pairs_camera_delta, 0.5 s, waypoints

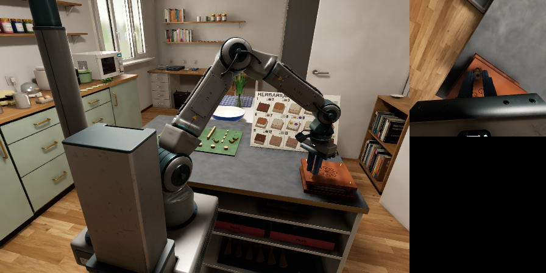R 398 121 841, 1 91 41, -42 -37 83, 17. Base. Camera 560, -1 -91 -42

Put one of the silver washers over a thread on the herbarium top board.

position x=+0 y=+13 z=+4 grip=-7 | base forward=+0 left=+0 turn_left=+0.0
